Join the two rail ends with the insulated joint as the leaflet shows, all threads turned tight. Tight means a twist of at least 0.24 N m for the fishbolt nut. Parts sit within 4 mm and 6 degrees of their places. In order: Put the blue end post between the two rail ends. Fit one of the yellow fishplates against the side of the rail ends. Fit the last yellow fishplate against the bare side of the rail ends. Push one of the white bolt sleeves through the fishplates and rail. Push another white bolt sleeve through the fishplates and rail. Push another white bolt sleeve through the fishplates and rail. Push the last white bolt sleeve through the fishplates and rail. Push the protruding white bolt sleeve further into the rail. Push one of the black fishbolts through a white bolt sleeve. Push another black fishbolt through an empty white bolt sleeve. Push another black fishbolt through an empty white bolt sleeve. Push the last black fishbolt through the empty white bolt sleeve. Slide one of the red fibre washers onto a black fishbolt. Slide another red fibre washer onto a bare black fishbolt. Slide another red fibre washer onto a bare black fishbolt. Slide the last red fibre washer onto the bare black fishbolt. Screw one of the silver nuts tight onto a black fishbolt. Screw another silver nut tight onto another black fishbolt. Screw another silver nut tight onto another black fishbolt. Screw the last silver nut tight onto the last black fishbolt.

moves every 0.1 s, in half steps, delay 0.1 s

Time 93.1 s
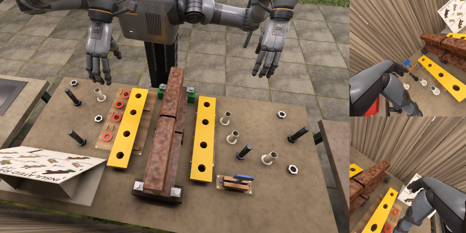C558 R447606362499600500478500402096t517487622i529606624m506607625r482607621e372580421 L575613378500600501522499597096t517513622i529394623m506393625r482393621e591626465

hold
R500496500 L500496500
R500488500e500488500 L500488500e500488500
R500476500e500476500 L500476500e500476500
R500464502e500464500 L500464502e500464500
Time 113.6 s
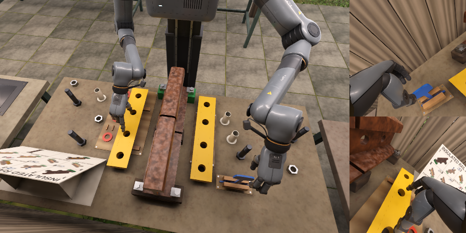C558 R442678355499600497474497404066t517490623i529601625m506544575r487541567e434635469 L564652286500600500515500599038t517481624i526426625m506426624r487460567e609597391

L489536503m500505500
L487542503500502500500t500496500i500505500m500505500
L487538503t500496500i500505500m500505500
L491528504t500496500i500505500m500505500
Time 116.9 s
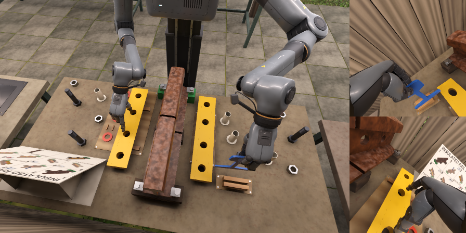C558 R442678356499600497474497404066t517490623i529601625m506544575r487541567e434635469 L548629298499600499516501599001t517463623i524445625m506445624r486457556e612592391

L443416547500500502500
L440420551
L434426555501502502500
L429436560501502504500
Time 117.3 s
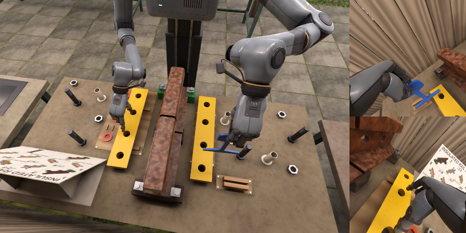C558 R442678355499600497474497404066t517490623i529601625m506544575r487541567e434635469 L536612309498600499516502599001t517463623i524445625m506445624r486457556e610588387

L422454563501502504500
L419472568501502504500
L416488569499502506500
L416502571498500508500
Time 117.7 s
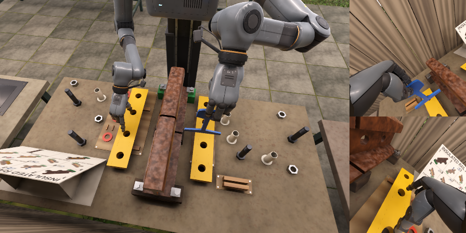C558 R442678355499600497474497404066t517490623i529601625m506544575r487541567e434635469 L521603321495600499517502599001t517463623i524445625m506445624r486457556e605589382

L418510570500500508500
L424512563500502506500e456516478
L440514551499502504500e463512482
L458516537499502504500e473512491
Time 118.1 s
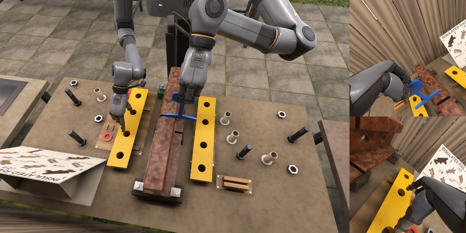C558 R442678355499600497474497404066t517490623i529601625m506544575r487541567e434634469 L502605337490599498518504598001t517463623i524445625m506445624r486457556e594593376

L476522521
L489524510
L497516503
hold
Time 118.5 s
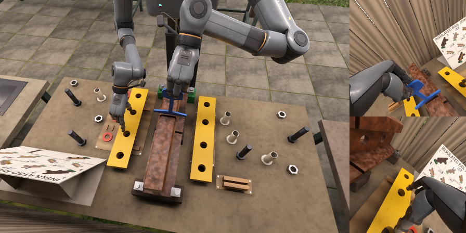C558 R442678355499600497474497404066t517490623i529601625m506544575r487541567e434634469 L497609341489599497518505598001t517463623i524445625m506445624r486457556e592596377

L500500500
hold
L500500500
L496506499500502502500
